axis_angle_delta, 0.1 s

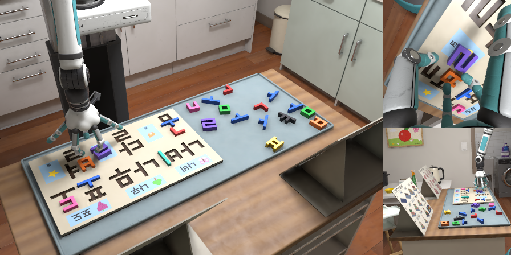R 484 -146 864, 0 0 -100, 99 -13 0, 61, tips 0 -39 146, 109 -35 133, 22 31 147, -23 31 146, -111 -36 131. Base. Camera 1432 -268 1698, -68 35 -65, 45 89 1

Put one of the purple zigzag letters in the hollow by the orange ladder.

position: 0.4 1.0 0.0; rotation: 0.01 0.00 -1.00 22.2; gripper: 6.1; thumb: 0.0 0.0 0.0; index: 0.4 -0.2 -0.4; middle: 0.1 0.0 0.0; ring: 0.0 0.0 0.0; little: -0.1 0.0 -0.1
base: 0.0 0.0 0.0
